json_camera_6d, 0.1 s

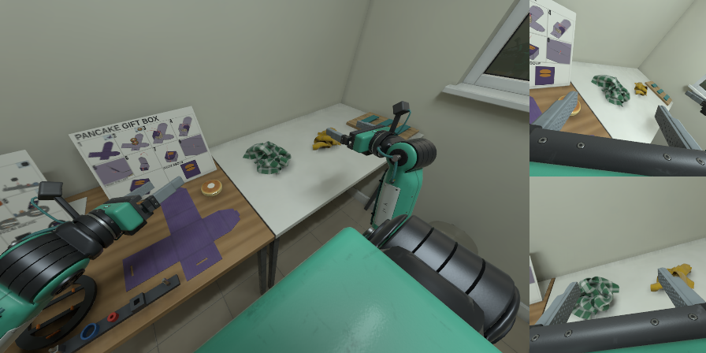R 261 -156 571, -36 -51 78, 93 -27 25, 110. L -244 20 418, 36 -52 77, 87 -12 -49, 110. Base. Camera 571, 0 -73 -69
{"right": {"position": [0.261, -0.156, 0.571], "rotation": [-0.084, -0.815, -0.573, 0.929, -0.273, 0.251], "gripper": 0.110}, "left": {"position": [-0.244, 0.020, 0.418], "rotation": [-0.344, -0.844, -0.412, 0.866, -0.115, -0.486], "gripper": 0.110}, "base": [0.000, 0.000, 0.000]}

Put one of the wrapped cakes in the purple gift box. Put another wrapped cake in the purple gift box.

{"right": {"position": [0.209, -0.167, 0.563], "rotation": [-0.161, -0.865, -0.475, 0.909, -0.317, 0.270], "gripper": 0.110}, "left": {"position": [-0.267, 0.029, 0.436], "rotation": [-0.327, -0.882, -0.339, 0.891, -0.168, -0.422], "gripper": 0.110}, "base": [0.000, 0.000, -0.001]}
